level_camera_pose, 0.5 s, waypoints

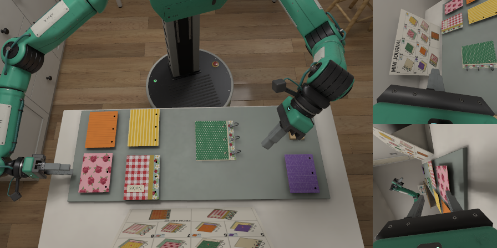R -430 872 201, 96 28 1, -28 96 0, 57. L 187 666 219, -53 71 -46, 11 59 80, 0. Base. Camera 953, -3 92 38, 100 4 0
R392718300596528501472596500057 L547666305447571454511559580000 B500500500

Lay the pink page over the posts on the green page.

R398725301596528500472596500057
